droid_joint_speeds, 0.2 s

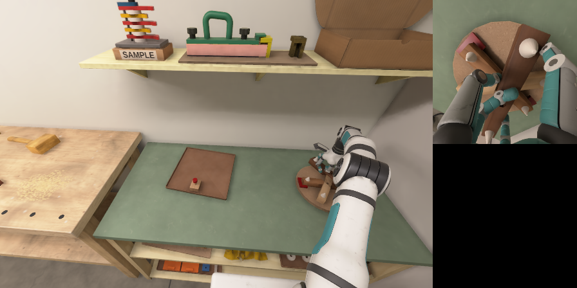R joints 29 62 49 1 69 68, 690 -350 108, -1 2 -100, -14 -99 -2, 144, tips 0 -21 147, 85 -23 146, 74 101 122, -54 77 144, 14 4 120. Torso joints 781. Base. Camera 29 191 831, 76 6 -65, 8 -100 0

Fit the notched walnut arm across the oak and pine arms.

[-0.01, -0.11, 0.28, -0.07, -0.30, 0.05, 0.18, 0.000, 0.000, 0.000, 0.000, 0.000, 0.000, 0.000, 0.000, 0.000, 0.000, 0.000, 0.000, 0.000, 0.000, 0.000, 0.000, 0.000, 0.000, 0.00]
